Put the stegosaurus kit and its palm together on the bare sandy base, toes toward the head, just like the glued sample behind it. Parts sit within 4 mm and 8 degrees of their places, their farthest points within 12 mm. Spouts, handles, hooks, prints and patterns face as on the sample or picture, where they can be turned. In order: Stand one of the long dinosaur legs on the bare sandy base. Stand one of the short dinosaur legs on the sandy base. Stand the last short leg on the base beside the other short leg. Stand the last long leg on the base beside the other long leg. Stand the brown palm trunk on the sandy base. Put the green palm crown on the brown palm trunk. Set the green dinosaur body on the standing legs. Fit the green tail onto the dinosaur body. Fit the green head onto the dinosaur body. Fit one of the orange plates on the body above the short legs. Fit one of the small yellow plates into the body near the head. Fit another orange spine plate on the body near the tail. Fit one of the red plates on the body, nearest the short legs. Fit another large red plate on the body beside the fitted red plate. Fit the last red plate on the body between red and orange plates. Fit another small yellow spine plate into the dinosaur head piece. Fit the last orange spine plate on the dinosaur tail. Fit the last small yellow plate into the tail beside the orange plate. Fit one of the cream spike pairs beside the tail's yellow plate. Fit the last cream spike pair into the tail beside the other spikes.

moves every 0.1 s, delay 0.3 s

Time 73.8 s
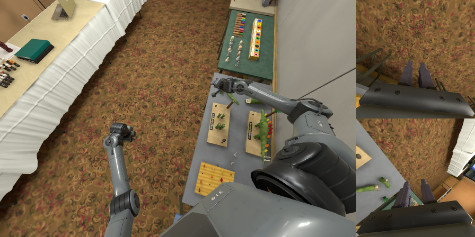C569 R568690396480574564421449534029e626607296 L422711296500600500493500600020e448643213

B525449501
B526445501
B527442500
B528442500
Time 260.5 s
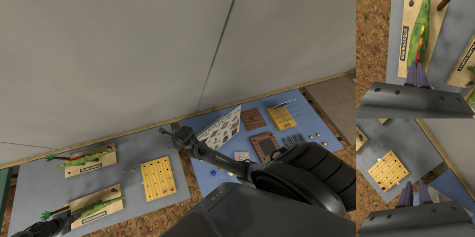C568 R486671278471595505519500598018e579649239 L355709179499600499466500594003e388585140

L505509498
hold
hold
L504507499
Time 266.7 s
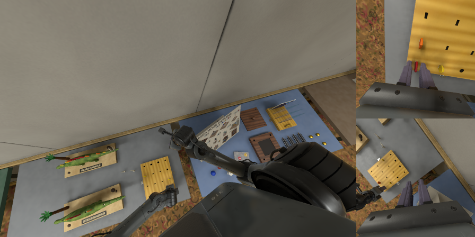C568 R487671278471595505519500598018e579649239 L487744206500600500471500596022e422640170

hold
hold
hold
hold
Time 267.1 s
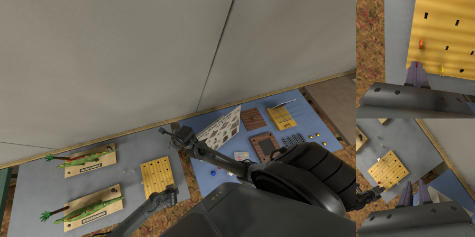C568 R487671278471595505519500598018e579649239 L487744206500600500471500596003e422640170

L500497500
L500494500
L500491500
L500487500e494497499
L500484499e493496498
L498483500e495496494
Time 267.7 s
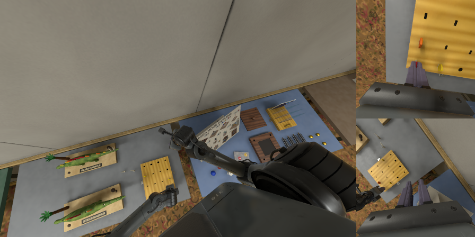C568 R487671278471595505519500598018e579649239 L487742206500600500471500596003e421639170

L495484499500500500500e494495491
L490484498e491493489
L480484496e486490487
L472485494
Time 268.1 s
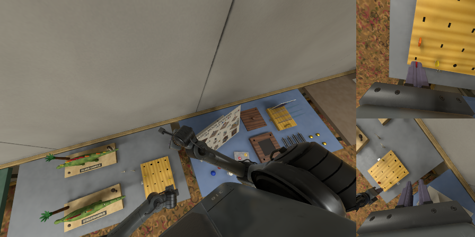C568 R487671278471595505519500598018e579649239 L486735206500600500471500596003e419638168

L463485493
L456485492500499500500
L451486491
L450486490
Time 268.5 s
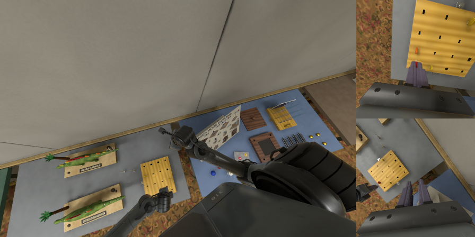C568 R487671278471595505519500598018e578649239 L476728204500600500471500596003e413633162

L451486490
L451486491500499500500
L451486491
L450485491
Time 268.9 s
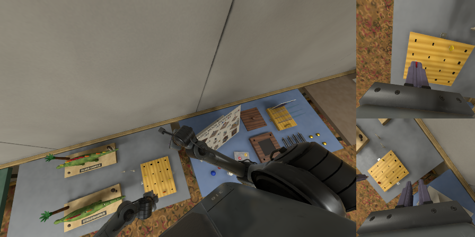C568 R487671278471595505519500598018e578649239 L455721200500600500470500595003e401620153

L450485490
L451486490500499500500
L451486490
L450486491
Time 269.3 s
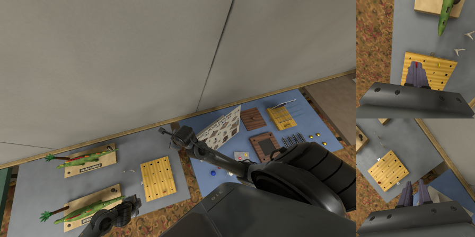C568 R487671278471595505519500598018e578649239 L433715195500600500469500595003e393604145

L450486491
L450485491499499500500
L450485490
L450485491
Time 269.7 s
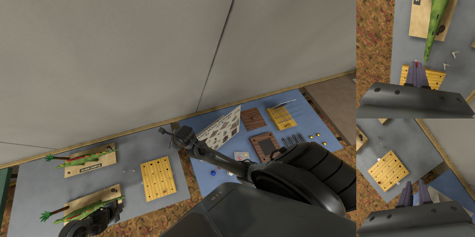C568 R487671278471595505519500598018e578649239 L411708191500600500468500595003e390589139

L451486490
L451486490500499501500
L453487491
L456490492
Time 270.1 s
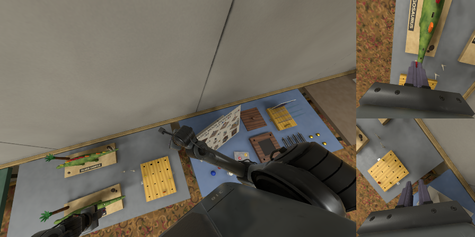C568 R487671278471595505519500598018e578649239 L389702186500600499467501594003e389579135

L464495493
L472502494500499500500
L482510497
L490515499
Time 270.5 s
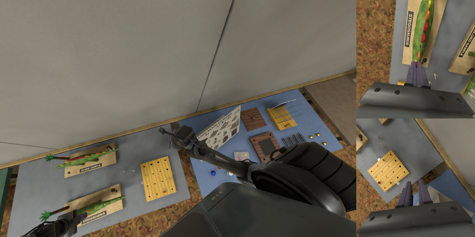C568 R486671278471595505519500598018e578649239 L369697182500600499466500594003e389575133

L496516499
L499515499
L500511500
L501507500
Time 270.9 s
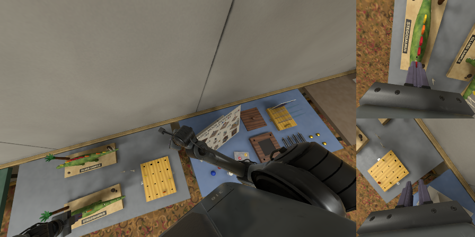C568 R487671278471595505519500598018e579649239 L362701181500600499465501594003e389578136

L500503500
L500501500
hold
hold
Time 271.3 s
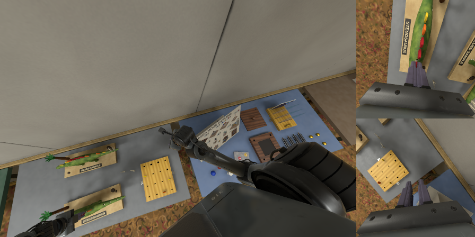C568 R487671278471595505519500598018e578649239 L362706181500600499466501594003e389582137

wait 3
L499502501
L498503503
L498503503
L499502501500500501500
L500502499
L500502499
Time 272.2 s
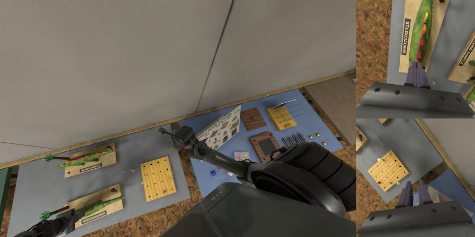C568 R487671278471595505519500598018e579649239 L361706181500600499466500594003e388583138

L500502500
L500502500
hold
L501502499
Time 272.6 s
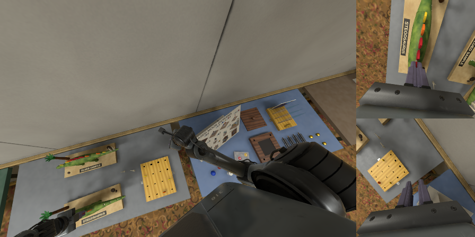C568 R487671278471595505519500598018e578649239 L361707181499600499466500594003e388583138

L501503499
L502504499
L502504499
L503504499499500499500
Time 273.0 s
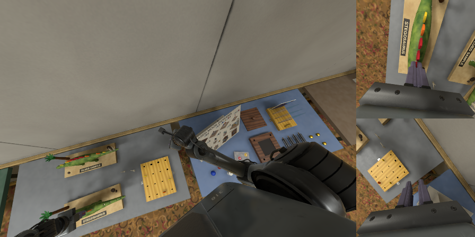C568 R486671278471595505519500598018e579649239 L361708181499600499465500594003e388584138

hold
hold
L502502499500500499500
hold
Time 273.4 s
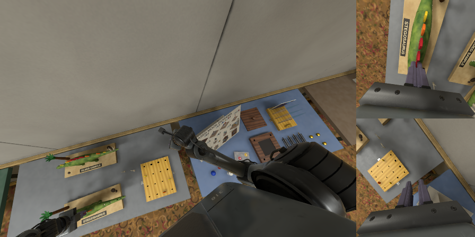C568 R486671278471595505519500598018e579649239 L361709181499600499465500594003e389585139

hold
L502502500
L501503500e498500504
L502504500
L503505499
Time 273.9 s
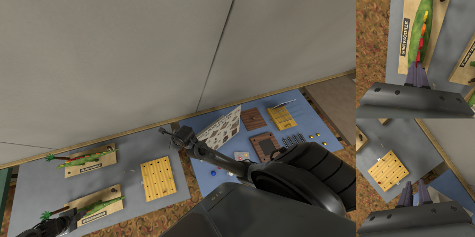C568 R486671278471595505519500598018e579649239 L361709181499600499465500594003e389585139

hold
hold
L502504499
L502503499500500500513
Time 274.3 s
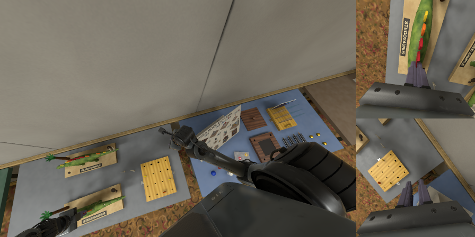C568 R486671278471595505519500598018e579649239 L361709181499600499465500594003e388584139

L501501500
L500500500
hold
L500499500
L500496501
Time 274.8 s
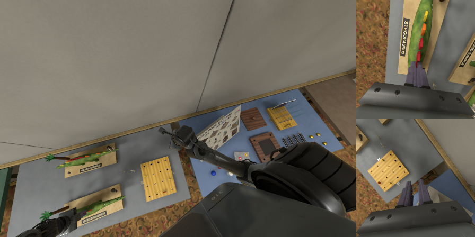C568 R486671278471595505519500598018e579649239 L361709181499600500465500594003e388584139

L499491501
L500483501
L503478501500500500506
L511482503
